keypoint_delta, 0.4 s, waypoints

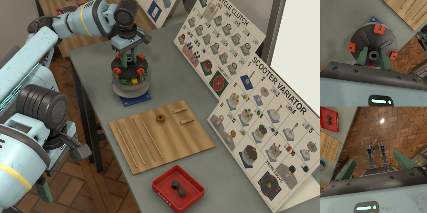R -213 743 542, 0 100 0, -34 0 -94, 110. L -112 961 1208, 0 100 0, -72 0 -69, 34. Base. Camera 1946, 0 70 71, 100 0 0

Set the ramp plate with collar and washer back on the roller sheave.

R500500500 L500513499524501523476501477 B500500500
